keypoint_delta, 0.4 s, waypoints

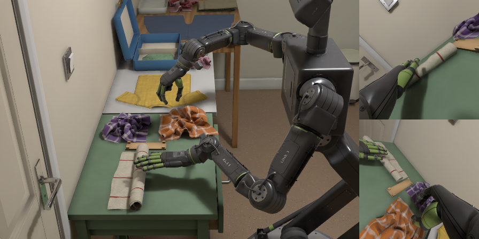R -62 894 1726, -1 100 0, -95 -1 -31, 35, tips 15 22 124, 24 71 125, 6 72 125, -10 40 66, -21 39 60. L -101 1040 1415, -47 88 1, 88 47 -2, 30, tips 56 -104 74, 27 -143 97, 4 -153 102, -18 -145 97, -40 -123 85. Base. Camera 1828, -2 50 87, 100 3 0

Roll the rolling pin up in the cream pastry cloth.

R500500500496500498504500501t500499500i500501500m500500500r500500500l500500500 L498510501503503497495498498t500500500i500500500m500500500r500501501l500500500 B500500500
